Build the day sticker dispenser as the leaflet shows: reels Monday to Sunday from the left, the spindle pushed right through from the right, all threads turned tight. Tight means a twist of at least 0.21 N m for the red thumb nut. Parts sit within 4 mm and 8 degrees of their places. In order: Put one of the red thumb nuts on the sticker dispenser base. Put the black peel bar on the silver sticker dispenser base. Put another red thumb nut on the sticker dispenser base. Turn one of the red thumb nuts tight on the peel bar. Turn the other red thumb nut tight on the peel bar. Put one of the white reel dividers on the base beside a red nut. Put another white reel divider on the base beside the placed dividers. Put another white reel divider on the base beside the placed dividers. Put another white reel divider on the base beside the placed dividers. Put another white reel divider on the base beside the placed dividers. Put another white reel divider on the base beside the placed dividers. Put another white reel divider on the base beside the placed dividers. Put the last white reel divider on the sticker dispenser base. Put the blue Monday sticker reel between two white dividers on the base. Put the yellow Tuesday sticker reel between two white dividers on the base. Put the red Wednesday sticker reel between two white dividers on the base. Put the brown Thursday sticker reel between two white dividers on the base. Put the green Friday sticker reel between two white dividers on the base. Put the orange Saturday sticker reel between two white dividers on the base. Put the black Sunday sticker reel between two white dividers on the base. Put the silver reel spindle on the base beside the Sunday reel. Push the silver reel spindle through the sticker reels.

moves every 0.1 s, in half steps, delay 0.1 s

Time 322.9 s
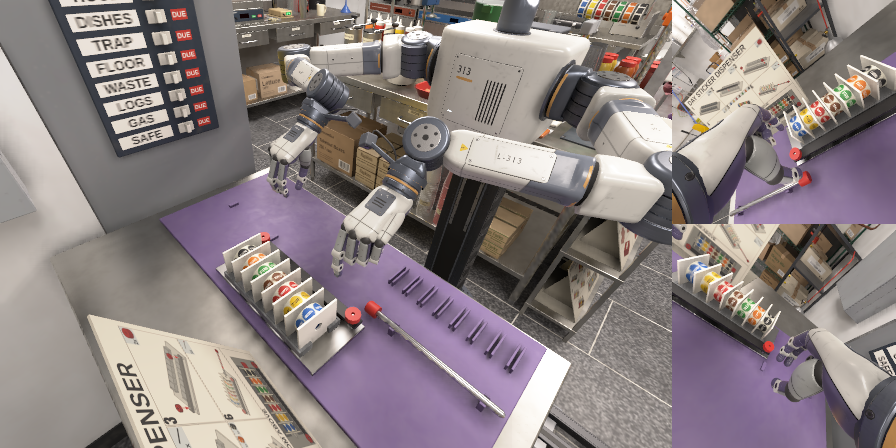C541 R483612400492599492429488431026t515526625i524567626m506568625r490540566l479539560e475573500 L519607345491599492570512570046t515495625i515412625m506456574r490460566l479461559e619562334

R573522411491500508500e510520388 L614488455505500495500
R573522409493500507500 L612488455505500495500
R571520410493500507500 L614488455505500495500
R573522411493500507500 L614490455505500495500
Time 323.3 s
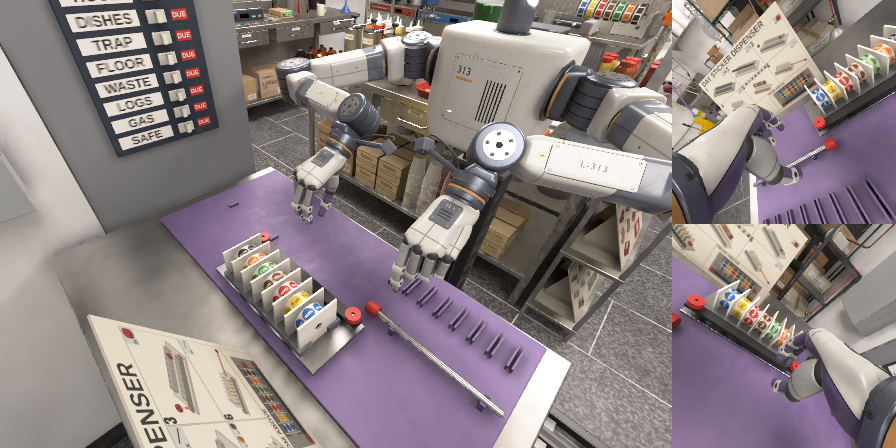C541 R497616382486598487430481431026t515526625i524567626m506568625r490540566l479539560e478577478 L542605336494600495571508570046t515495625i515412625m506456574r490460566l479461559e643561332

R573522411491500508500e542526395 L614488455503500495500
R573522409491500508500e548518396 L614486457503500495500
R571522412492500510500e555518400 L612488457503500495500
R573522409492498510500e562516403 L612488455505502495500
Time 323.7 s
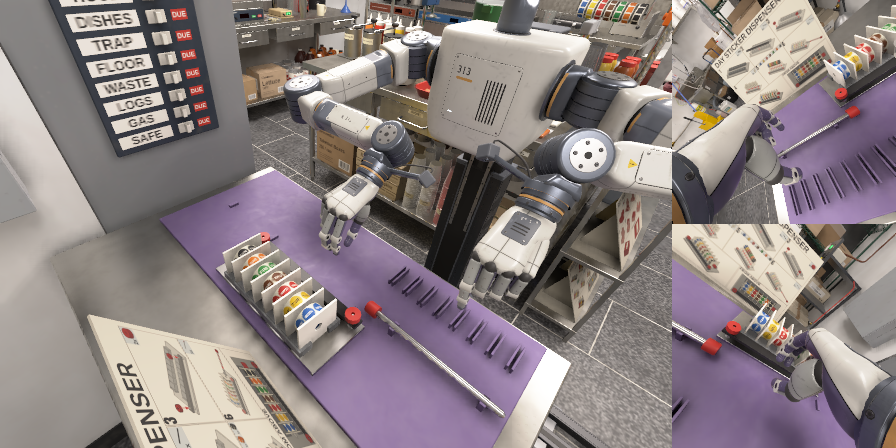C541 R512620364481596482431474433026t515526625i524567626m506568625r490540566l479539560e487582457 L565603328497600497571504570046t515495625i515412625m506456574r490460566l479461559e667560337

R573524411491498508500e567516410 L612488455505502495500
R571522412491500508500e572514416 L603488461503500495500
R571522412491500508500e579512419 L584490468
R571522412491500508500 L555494478502500498500
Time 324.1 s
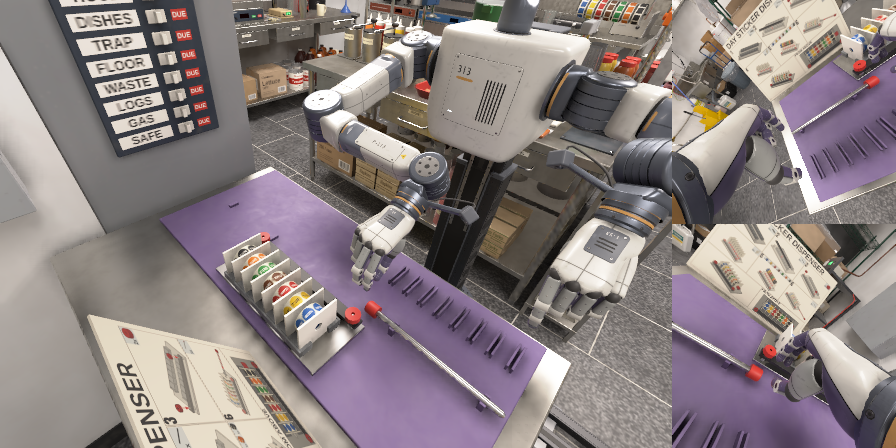C541 R526625346476594477433466434026t515526625i524567626m506568625r490540566l479539560e502585439 L585600320499600499571501570046t515495625i515412625m506456574r490460566l479461559e686560347

R571522412493500507500 L526498487
R563520421493500507500
R550516438495498505500 L500500500
R531512460494498503500e546500473
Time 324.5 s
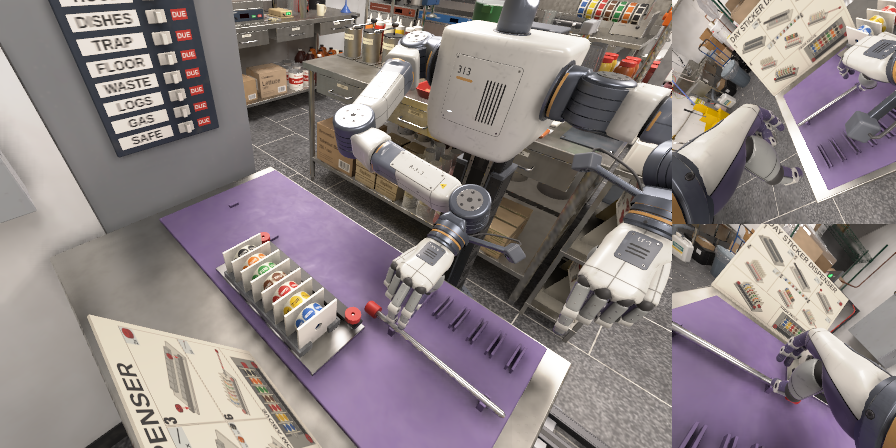C541 R539629330471592473435461435026t515526625i524567626m506568625r490540566l479539560e519587427 L589600318500600500571500570046t515495625i515412625m506456574r490460566l479461559e688560349

R516504479
R504500491
R502500498500500500500
R500502500
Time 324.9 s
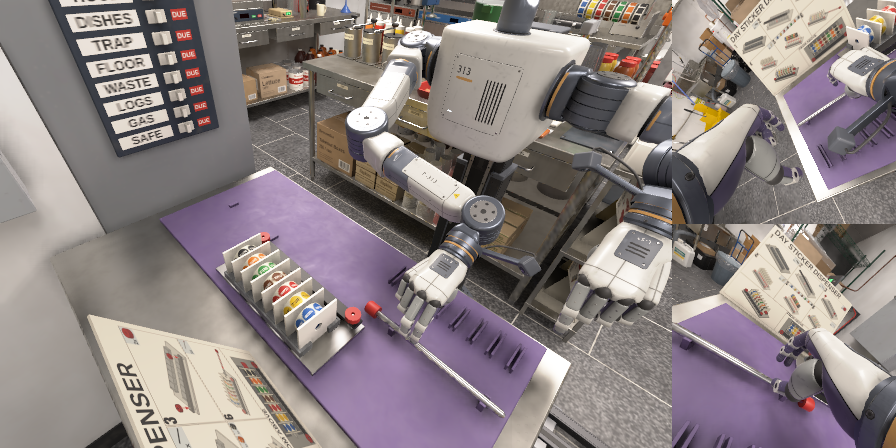C541 R541629327471591471435459436026t515526625i524567626m506568625r490540566l479539560e522587425 L589600318500600500571500570046t515495625i515412625m506456574r490460566l479461559e688560349

hold
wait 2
R500516500e505520505
R500532500e512536508
R502542502
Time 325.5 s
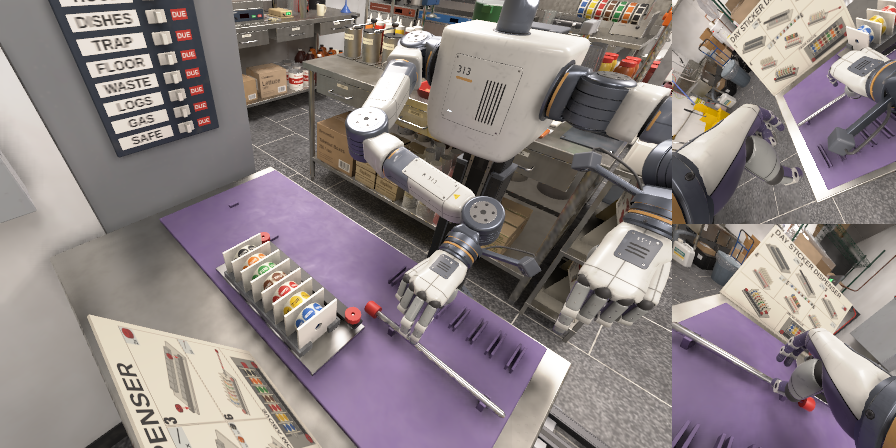C541 R541631327471591472435459435026t515526625i524567626m506568625r490540566l479539560e523590426 L589600318500600500571500570046t515495625i515412625m506456574r490460566l479461559e688560349

R500536502
R500524500
hold
hold
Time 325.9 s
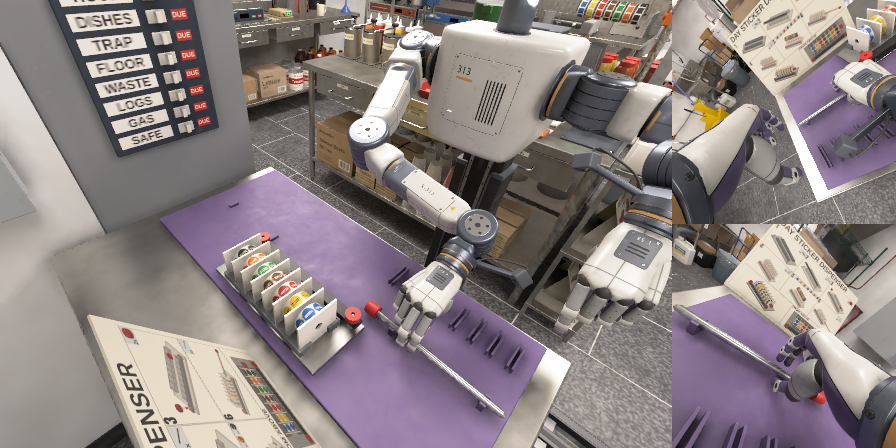C541 R541637327471591472435459435026t515526625i524567626m506568625r490540566l479539560e525593426 L589600318500600500571500570046t515495625i515412625m506456574r490460566l479461559e688560349

hold
Rt500506500i500495500m500496501
hold
Ri500494500m500495500
Rt500505500i500494500m500494500
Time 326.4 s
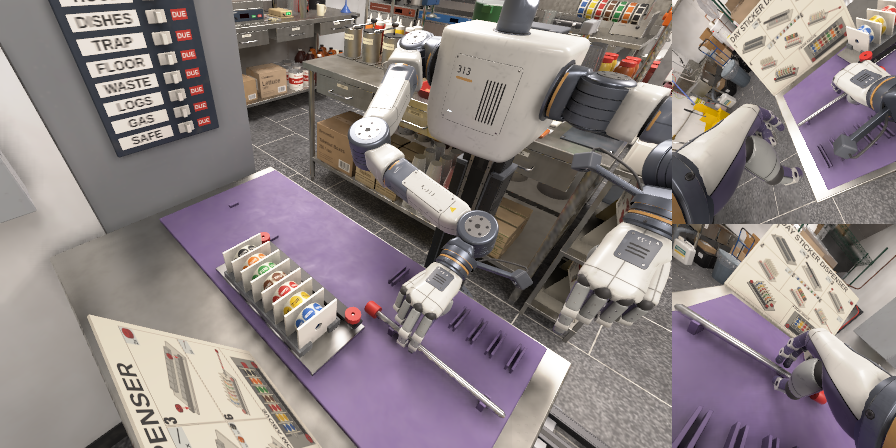C541 R541637327471591471435459435017t515531625i524563626m506564626r490540566l479539560e525593426 L589600318500600500571500570046t515495625i515412625m506456574r490460566l479461559e688560349

Rt500505500i500494500m500494500
Ri500494500m500495500
Rt500501500m500494500
Rt500502499i500497499m500498499
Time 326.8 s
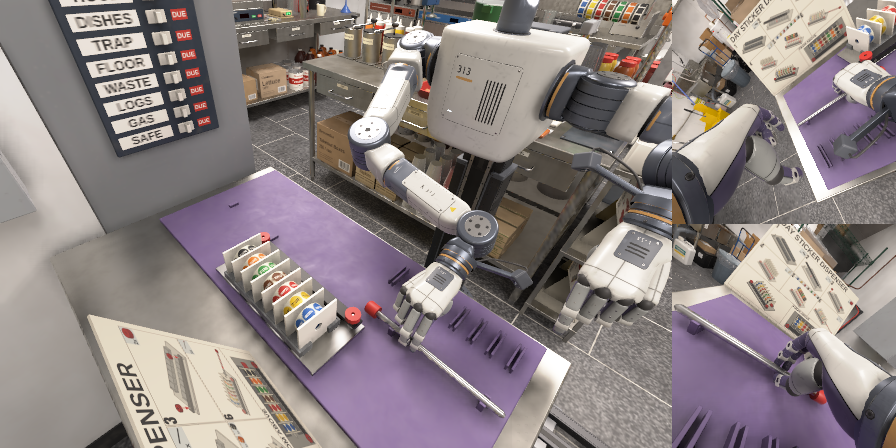C541 R541637327471591471435459436009t515534625i524558626m507558626r490540566l479539560e525593426 L589600318500600500571500570046t515495625i515412625m506456574r490460566l479461559e688560349

Rt501509497i499495498m500496498r500500499l500500499
Rt501516495i498493497m499495497r500500497l501500497
R500496500t502518494i498492497m499493497
R500474500r500500497
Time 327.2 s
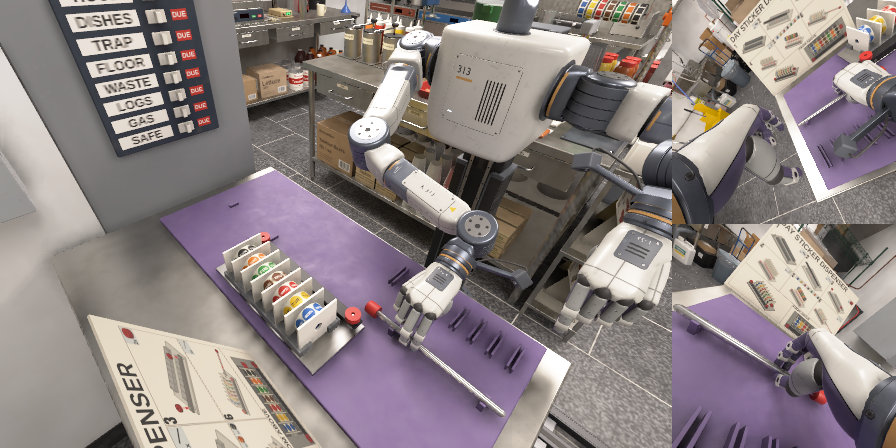C541 R541637327471591472435459435007t515535624i524557626m506557625r490540564l479539558e525593426 L589600318500600500571500570046t515495625i515412625m506456574r490460566l479461559e688560349

R495450505r500500497l501500497
R473448529503500495500m500493496r500500497
R447460556507500493500r500500497e424486538
R426476574510502490500r500500497l500500498e409490557
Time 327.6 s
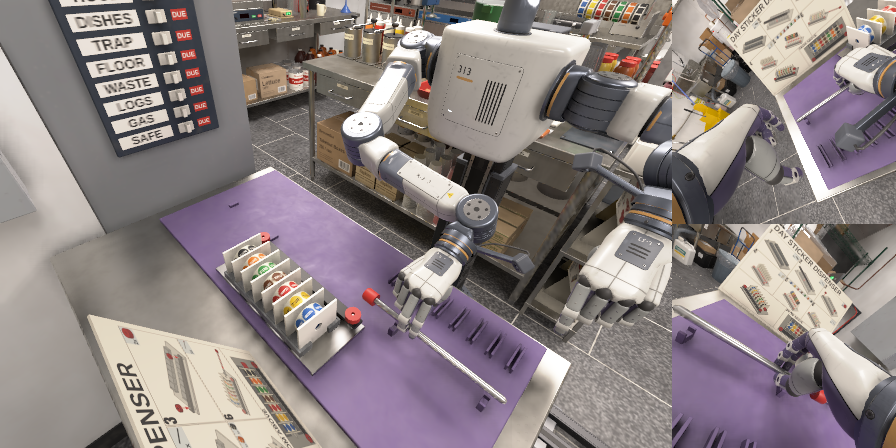C541 R536628333473593473434462435007t515535624i524557626m507557625r490540561l479539555e516590430 L589600318500600500571500570046t515495625i515412625m506456574r490460566l479461559e688560349

R419486582512500488500e409494568
R414490587512500488500m499493497r500501497l500500498e410496577
R416492586512500488500e415494583
R416492586512500488500e424490585
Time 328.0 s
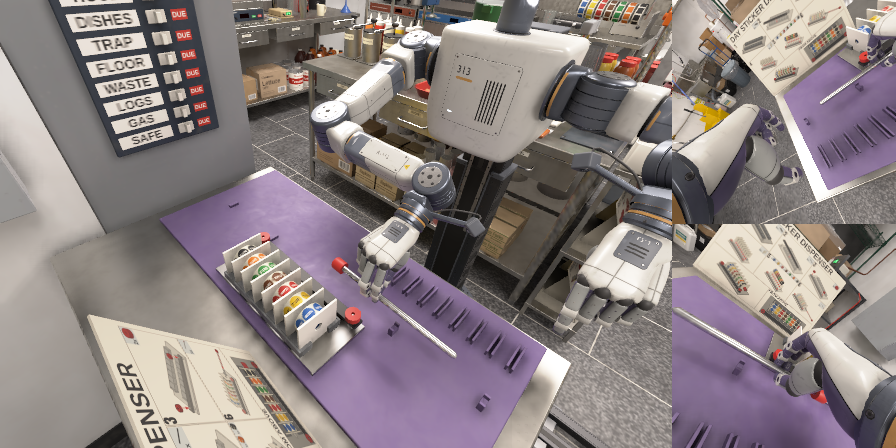C541 R521626349481596480432472432007t515535624i524557626m506557625r491540558l479539553e499589445 L589600318500600500571500570046t515495625i515412625m506456574r490460566l479461559e688560349

R416492586514500487500i498491497r499501499l500501499e431490588 L500500500
R418492586514500487500e439488588
R416492586514502487500e446486591
R416490586512502488500r500501499l500501499e452484594
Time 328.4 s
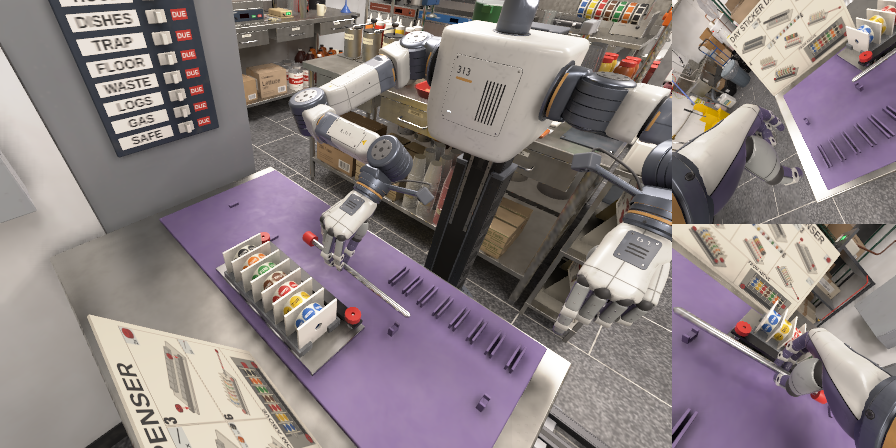C541 R504625367489599489430485431007t515535624i524557626m506557625r490541557l479540552e486587463 L589600318500600500571500570046t515495625i515412625m506456574r490460566l479461559e688560349

R418492584512500488500e458482595
R418492584512500490500e464480594
R416492585510500490500e471478595
R416494585509500492500e477480598
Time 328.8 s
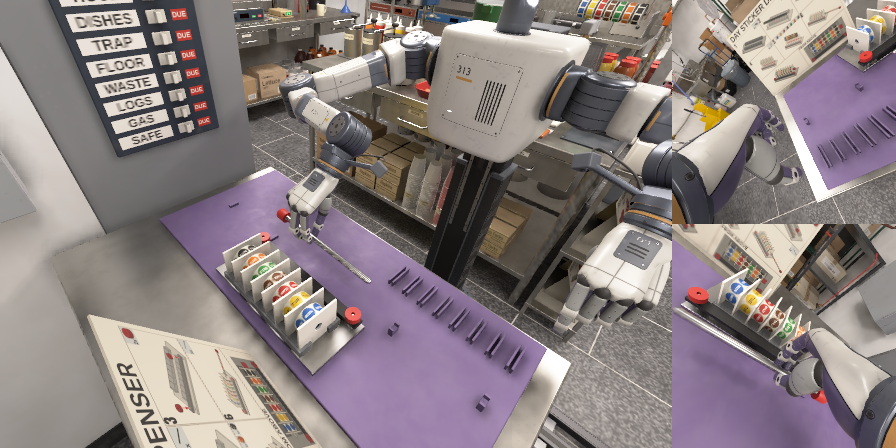C541 R490623382496600496429494430007t515535624i524557626m506557625r490542556l478541551e480584477 L589600318500600500571500570046t515495625i515412625m506456574r490460566l479461559e688560349

R415496583505500495500e483480599
R415498581504500497500
R413500581502500498500
R413500581
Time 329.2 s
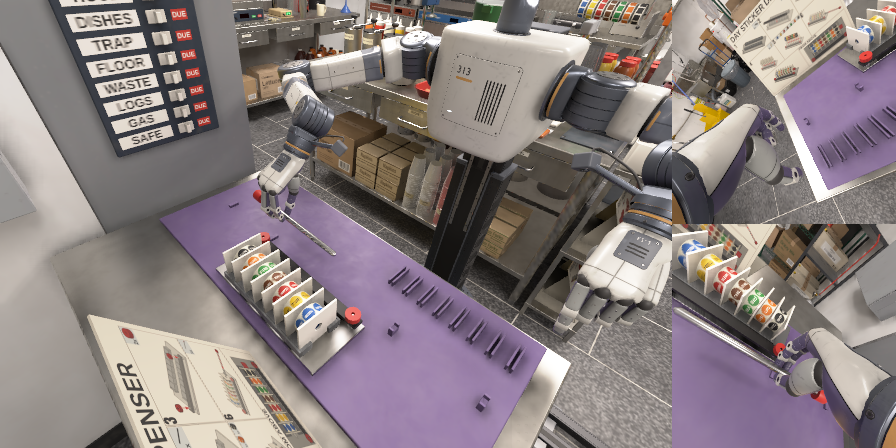C541 R471623401499600499429499430007t515535624i524557626m506557625r490542556l478541551e476580501 L589600318500600500571500570046t515495625i515412625m506456574r490460566l479461559e688560349

R413500581
R411500581
R411500579e511478573
R409504568e510480555
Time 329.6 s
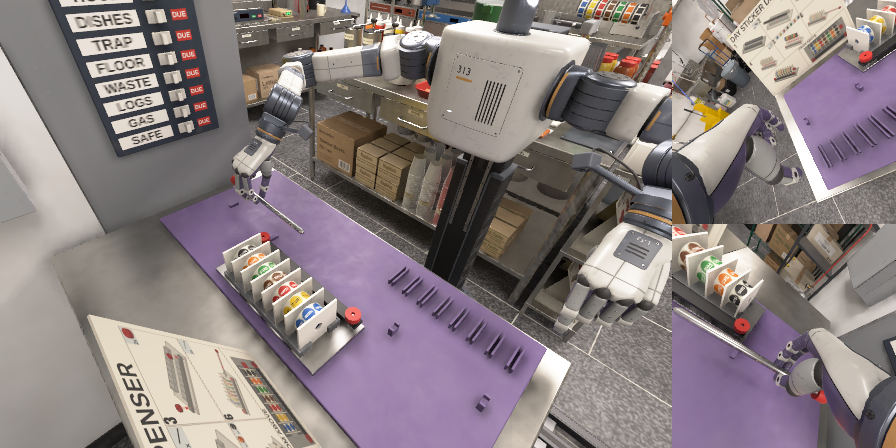C541 R453623417500600499429499430007t515535624i524557626m506557625r490542556l478541551e478577518 L589600318500600500571500570046t515495625i515412625m506456574r490460566l479461559e688560349

R403504548e505486530
R404510507
R411514468
R421516435
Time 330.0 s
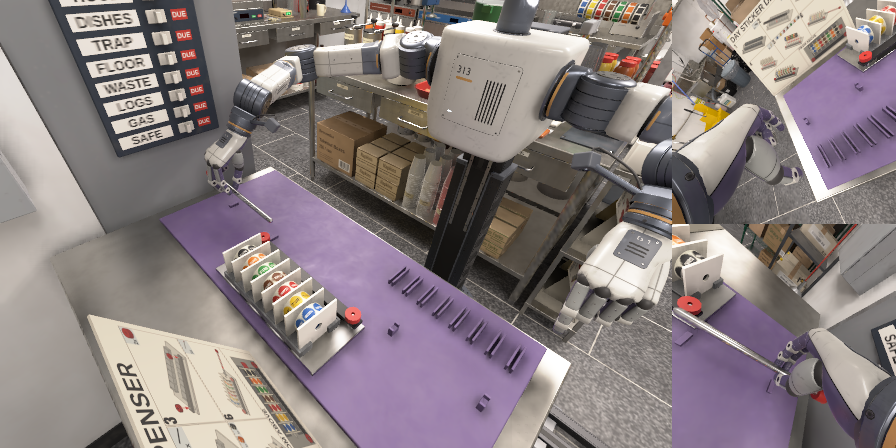C541 R435625420500600499429500430007t515535624i524557626m506557625r490542556l478541551e478576517 L589600319500600500571500570046t515495625i515412625m506456574r490460566l479461559e688560349

R433516423
R454516429
R478518445
R492514467
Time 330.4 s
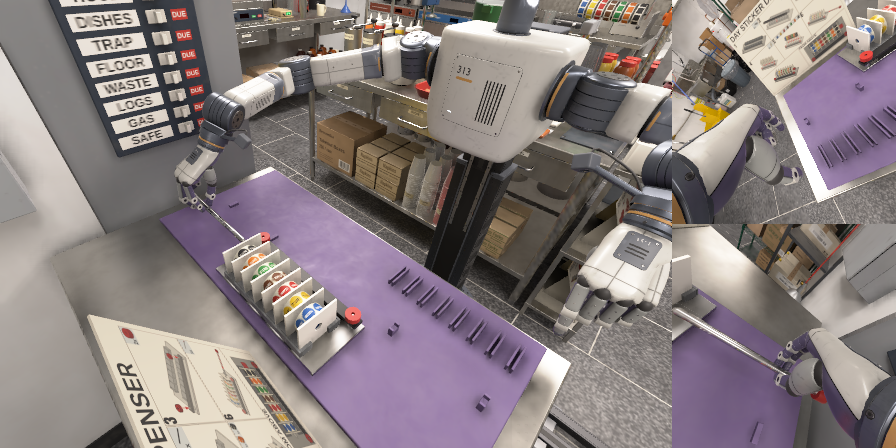C541 R424628407500600500429500430007t515535624i524557626m506557625r490542556l478541551e476579500 L589600318500600500571500570046t515495625i515412625m506456574r490460566l479461559e688560349

R497508484
R499502494
hold
hold
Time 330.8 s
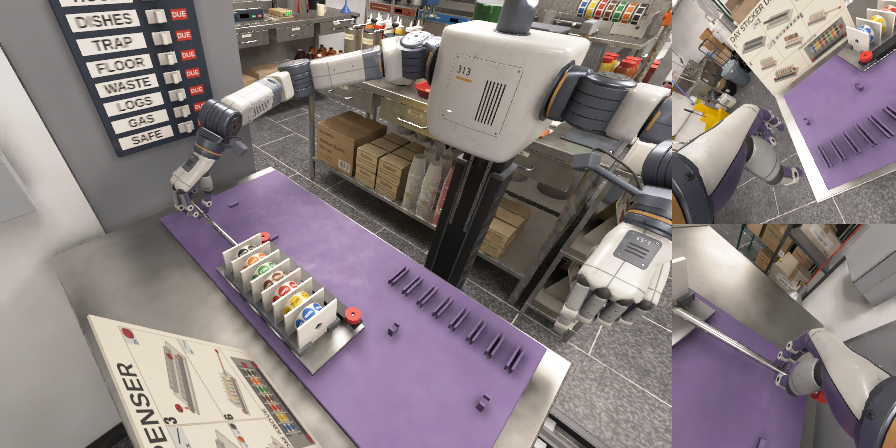C541 R424630405500600499429499430007t515535624i524557626m506557625r490542556l478541551e476580498 L589600318500600500571500570046t515495625i515412625m506456574r490460566l479461559e688560349

hold
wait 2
R504500497498500498500
R507500493497500494500
R512500488
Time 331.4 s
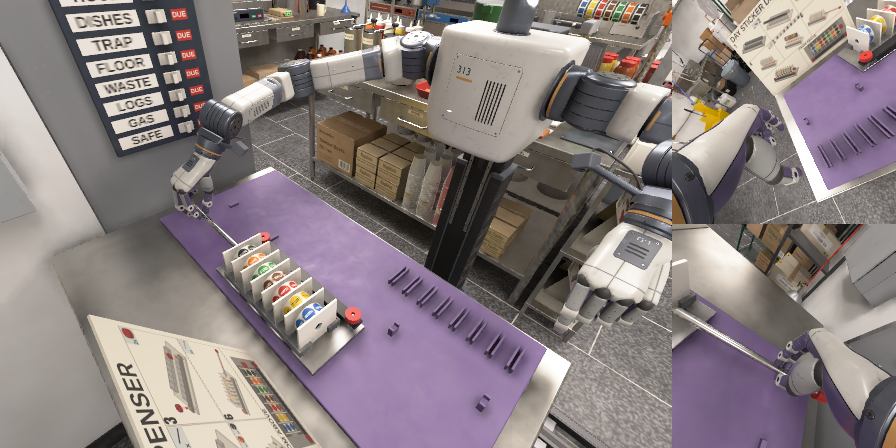C541 R425630404501600498429499430007t515535624i524557626m506557625r490542556l478541551e476580498 L589600318500600500571500570046t515495625i515412625m506456574r490460566l479461559e688560349

R516500485
R519500482
R519500480e501496492
R524500475e500496488
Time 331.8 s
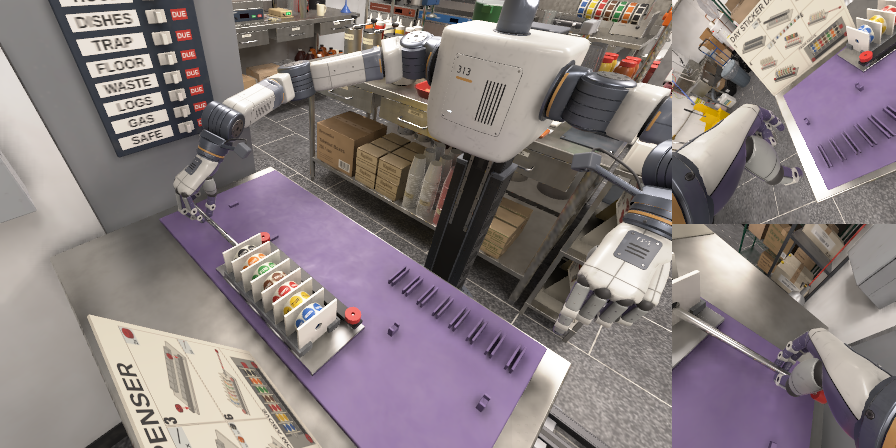C541 R428630401502600498429500430007t515535624i524557626m506557625r490542556l478541551e476580496 L589600318500600500571500570046t515495625i515412625m506456574r490460566l479461559e688560349

R529498470e501500484
R538500463e502502477
R541500458
R543500456
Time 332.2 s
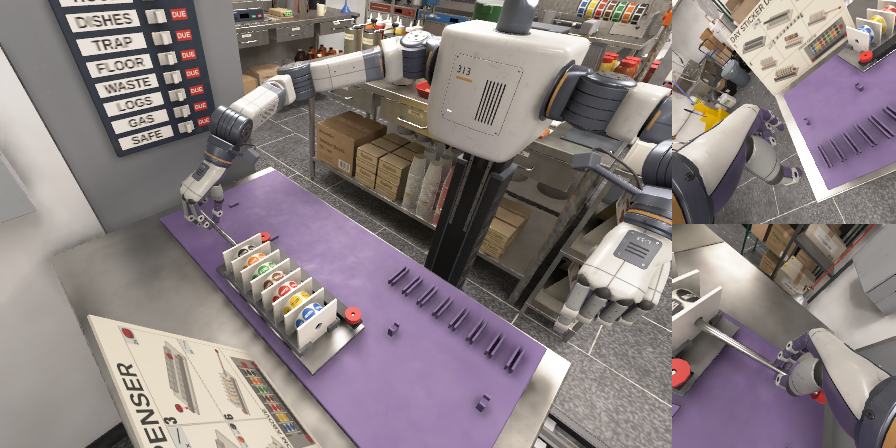C541 R435630394502600498429500430007t515535624i524557626m506557625r490542556l478541551e476580491 L589600318500600500571500570046t515495625i515412625m506456574r490460566l479461559e688560349

R543498456
R545498455498500498500
R545500455
R545500455500500500500
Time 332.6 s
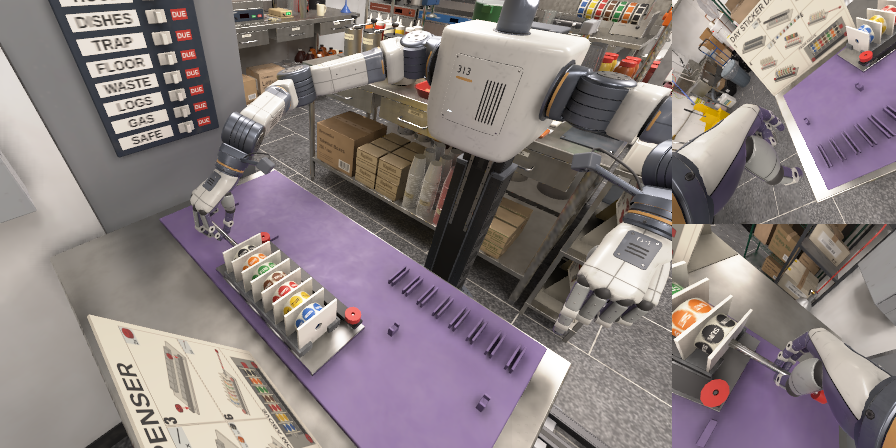C541 R444630385503600497429500430007t515535624i524557626m506557625r490542556l478541551e477581485 L589600318500600500571500570046t515495625i515412625m506456574r490460566l479461559e688560349

R543500456
R541498458e506496464
R536500463
R522498478
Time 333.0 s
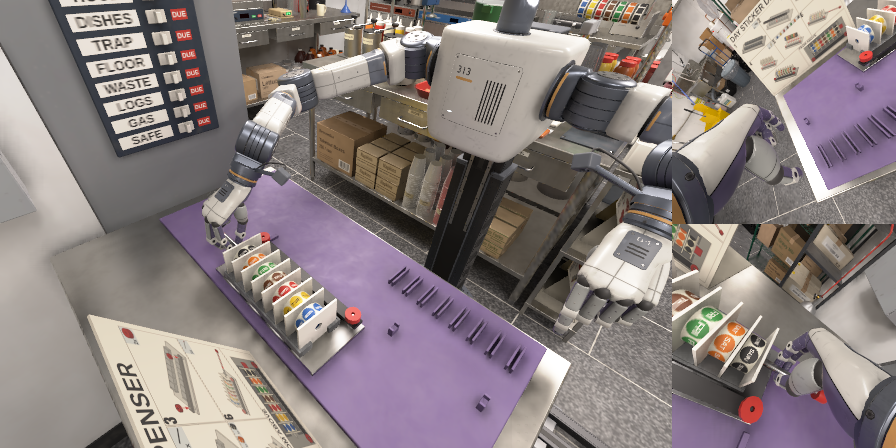C541 R452630376502600498429500430007t515535624i524557626m506557625r490542556l478541551e479581478 L589600318500600500571500570046t515495625i515412625m506456574r490460566l479461559e688560349

R509500492
hold
hold
hold
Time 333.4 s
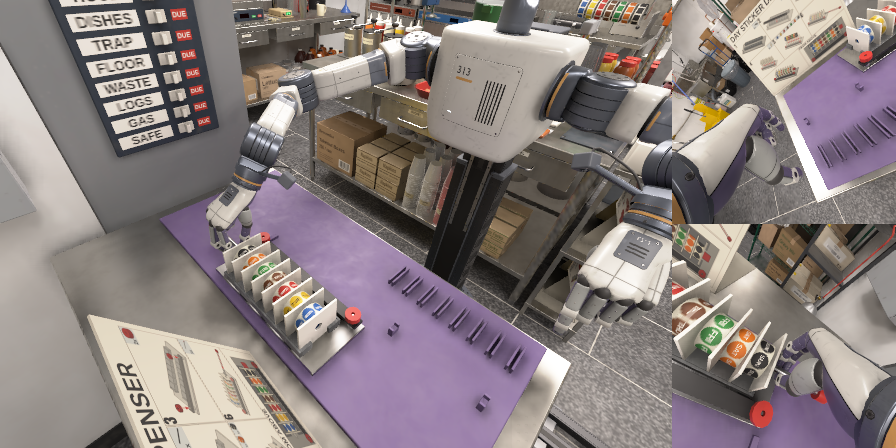C541 R453630375502600498428500430007t515535624i524557626m506557625r490542556l478541551e479582477 L589600318500600500571500570046t515495625i515412625m506456574r490460566l479461559e688560349

hold
Rt501508498i499495498m500497499
Rt501500500i500499500m500499500
Rt500498500i500502500m500502500
Rt500496500i500504500m500504500
Rt500496500i500505500m500505500
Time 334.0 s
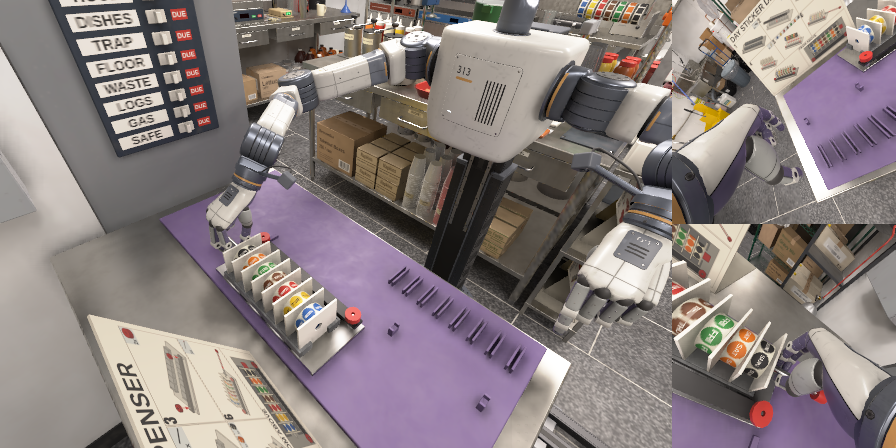C541 R453630375502600498429500430011t515533625i524558626m506559625r490542556l478541551e479582477 L589600318500600500571500570046t515495625i515412625m506456574r490460566l479461559e688560349

Rt500497500m500504500
Rt500499500i500503500r500499502l501498502
Rr500498506l500498505
Rr500500505
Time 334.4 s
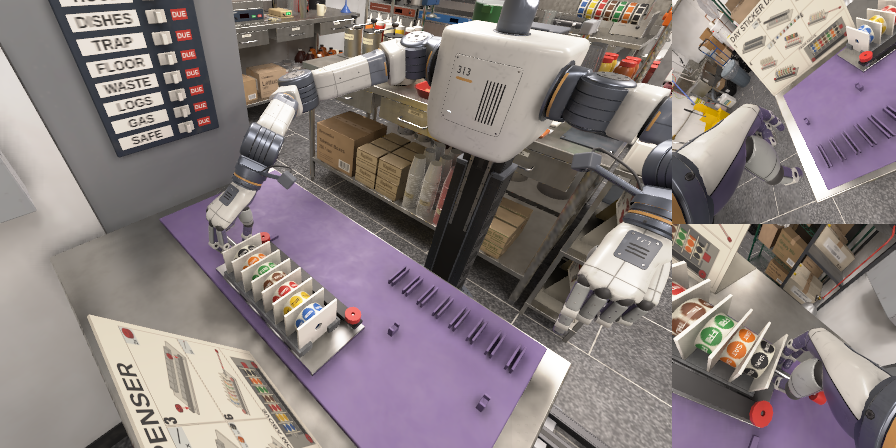C541 R453630375502600498429500430018t515530625i524563626m506563625r490541557l479540552e479582477 L589600318500600500571500570046t515495625i515412625m506456574r490460566l479461559e688560349

Rr500499504l500500503
R500486500r500500502l501500502
R498458502r500500502
R483446519r500500502l501500502
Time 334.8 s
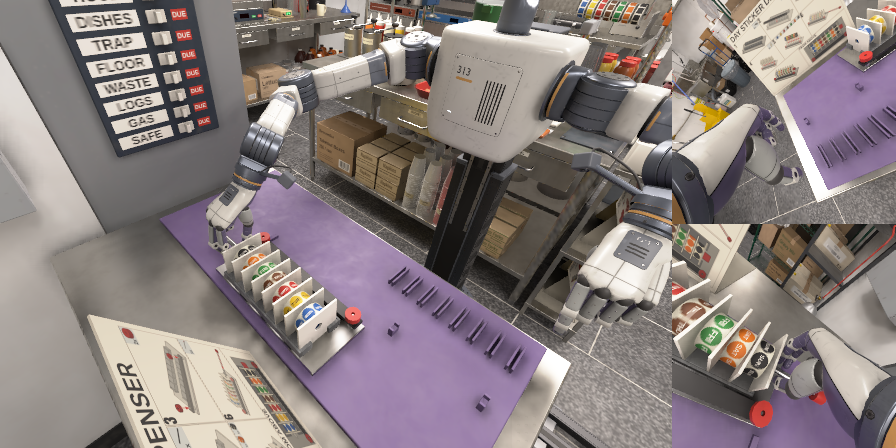C541 R453629375502600498429500430018t515530625i524564626m506563625r490540562l478539556e479581477 L589600318500600500571500570046t515495625i515412625m506456574r490460566l479461559e688560349

R461462552r500500502
R439484578502500502500r500500502l500500502
R429496590502500502500r500500502e487488576
R427502591502500502500e491488573
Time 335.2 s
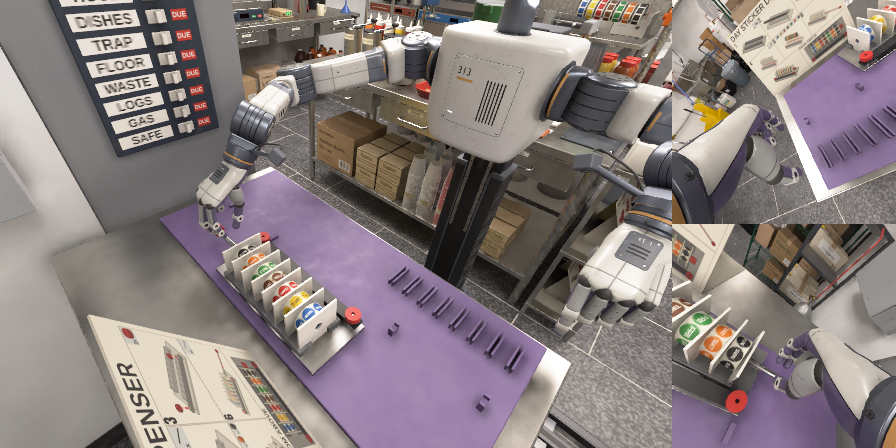C541 R445621386501600498429500430018t515530625i524564626m506563625r490540565l479539559e476578488 L589600318500600500571500570046t515495625i515412625m506456574r490460566l479461559e688560349

R429510588502500502500
R449526566
R476548535
R502550502
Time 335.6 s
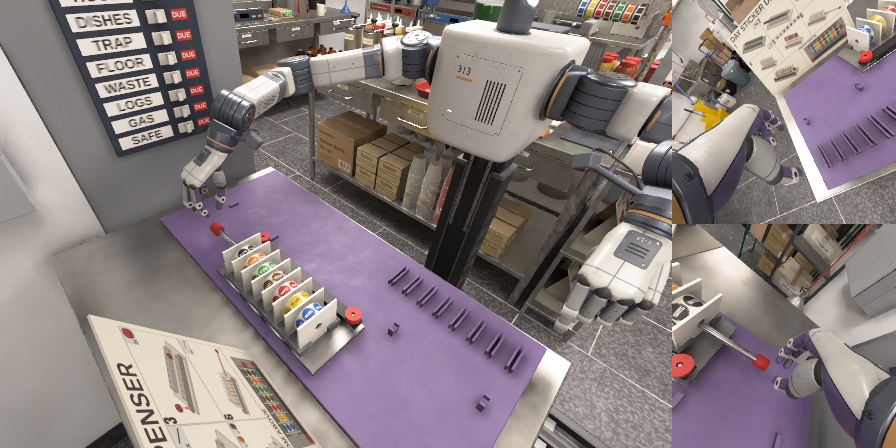C541 R433625402501600499429500430018t515530625i524564626m506563625r490540566l479539559e476578498 L589600318500600500571500570046t515495625i515412625m506456574r490460566l479461559e688560349

R517532481
R529510468500500502500
R538500463
R541500460
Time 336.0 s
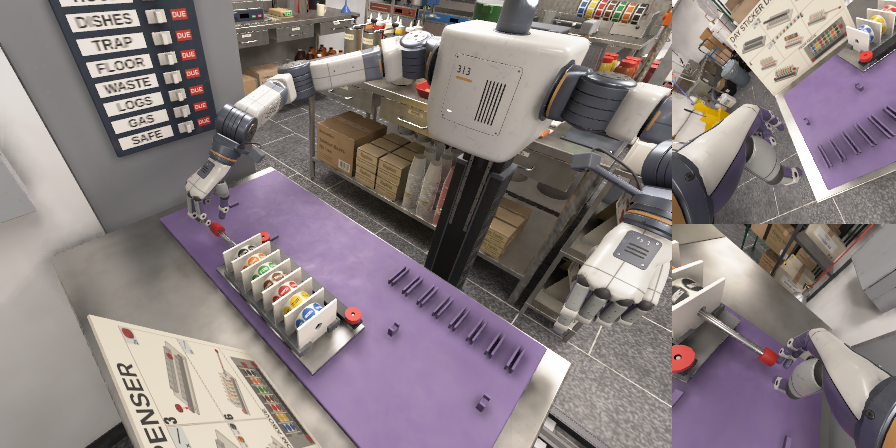C541 R436630398500600499429500430018t515530625i524564626m506563625r490540566l479539559e476581495 L589600318500600500571500570046t515495625i515412625m506456574r490460566l479461559e688560349

R543500456
R542500454i500500499e502496465
R544500453
R543498456
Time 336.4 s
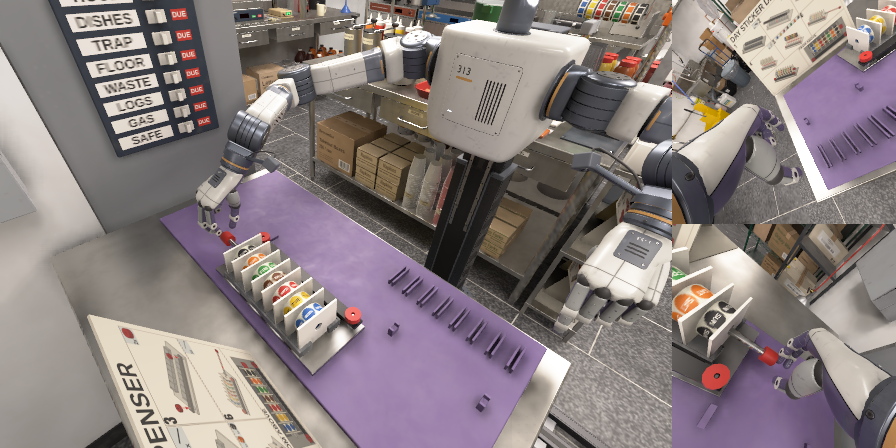C541 R444630389500600500429500430018t515530625i524563625m506563625r490540566l479539559e477581488 L589600318500600500571500570046t515495625i515412625m506456574r490460566l479461559e688560349

R538500463
R529500472
R521500480
R514502487
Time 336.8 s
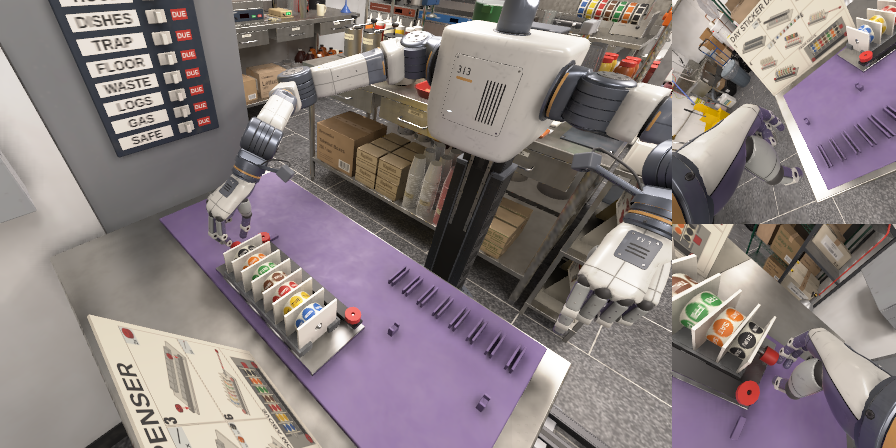C541 R452630382500600500429500430018t515530625i524563625m506563625r490540566l479539559e478582483 L589600318500600500571500570046t515495625i515412625m506456574r490460566l479461559e688560349

R507500493
R503500495
Ri500500501
hold
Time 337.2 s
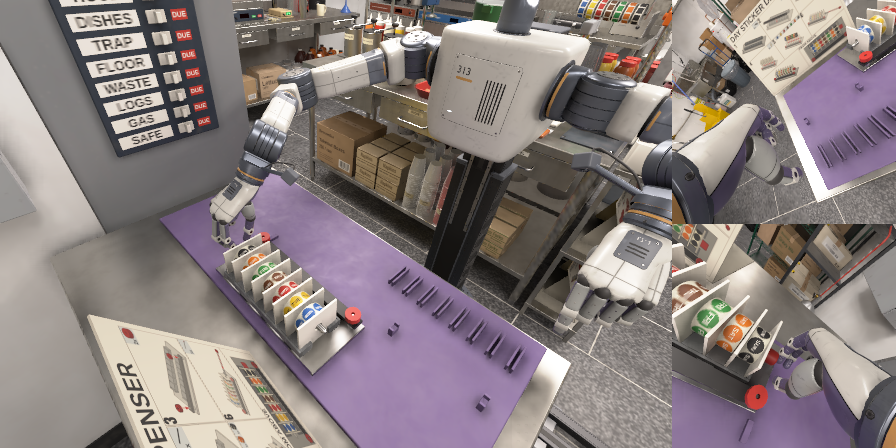C541 R453630381500600500429500430018t515530625i524563625m506563625r490540566l479539559e478582481 L589600318500600500571500570046t515495625i515412625m506456574r490460566l479461559e688560349

hold
hold
hold
R486496515
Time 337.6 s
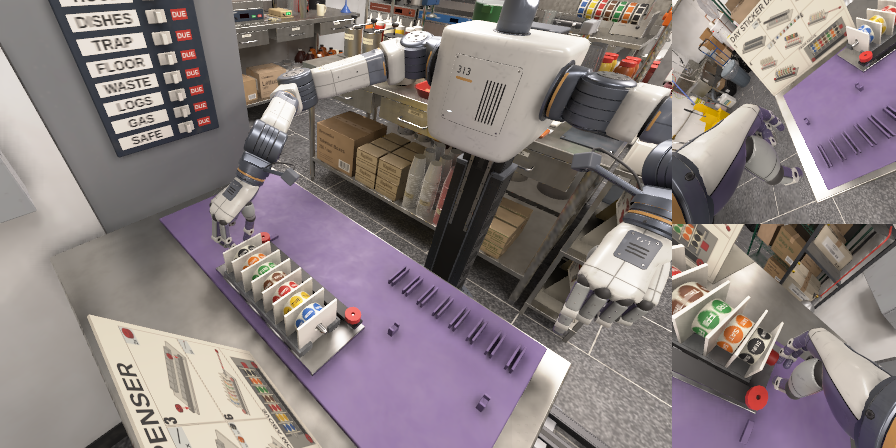C541 R453630381500600500429500430018t515530625i524564626m506563625r490540566l479539559e478582481 L589600318500600500571500570046t515495625i515412625m506456574r490460566l479461559e688560349

R475488529
R473470543
R483452550
R491438552
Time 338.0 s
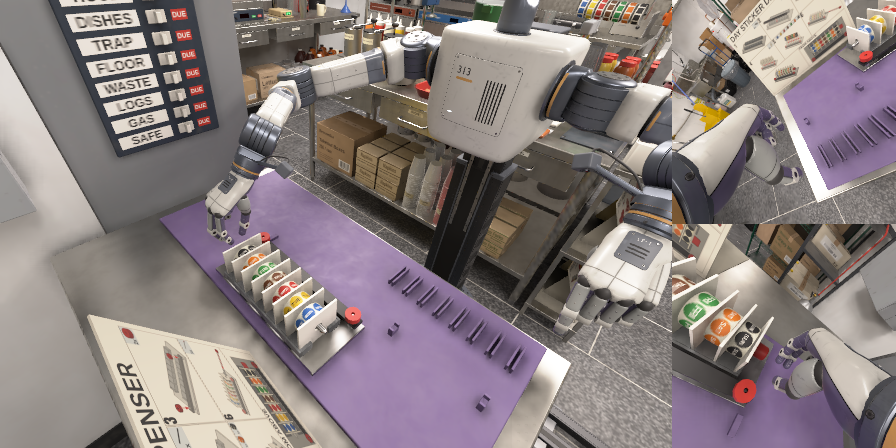C541 R449626387500600500429500430018t515530625i524564626m506563625r490540566l479539559e477580488 L589600318500600500571500570046t515495625i515412625m506456574r490460566l479461559e688560349

R498432553
R501428551e491462550
R501432551
R500440543
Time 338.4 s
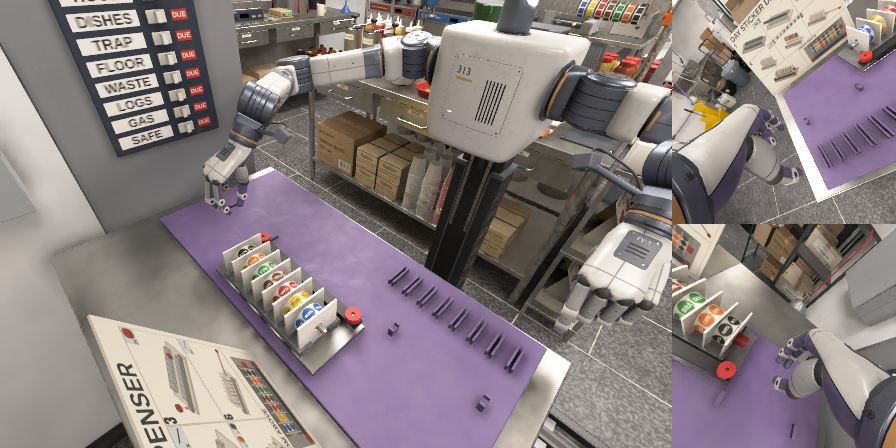C541 R448613397499600499429499430018t515530625i524564626m506563625r490540566l479539559e475573499 L589600318500600500571500570046t515495625i515412625m506456574r490460566l479461559e688561349

R500456535
R499476518
hold
hold
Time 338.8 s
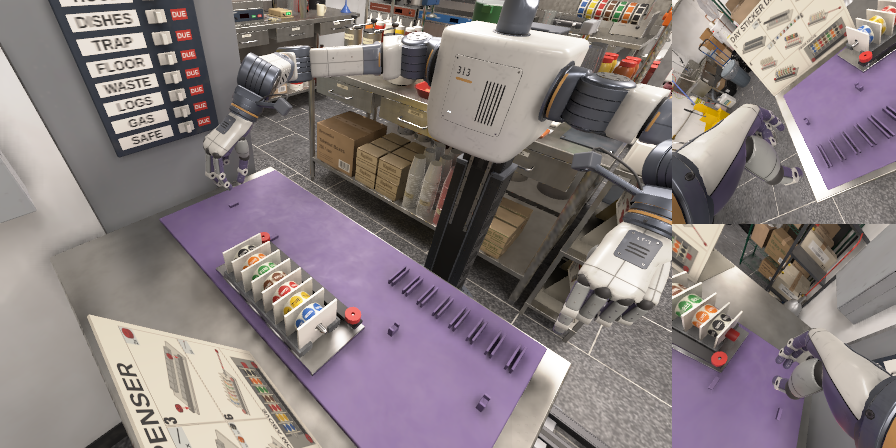C541 R448605403500600499429499430018t515530625i524564626m506563625r490540566l479539559e475571503 L589600318500600500571500570046t515495625i515412625m506456574r490460566l479461559e688561349

hold
hold
hold
hold
